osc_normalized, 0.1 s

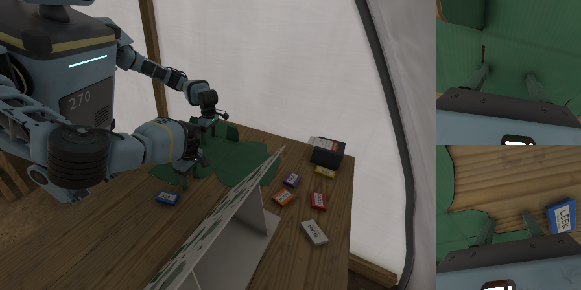R 467 -78 12, -1 -1 -100, -34 -94 1, 58. L 476 229 15, 1 0 -100, -35 -94 0, 79. Base. Camera 655 -600 544, -13 82 -56, 99 17 1

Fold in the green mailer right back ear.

[0.002, 0.007, 0.040, 0.000, 0.000, 0.000, -0.09, 0.000, 0.000, 0.000, 0.000, 0.000, 0.000, -0.45, 0.000, 0.000, 0.000]
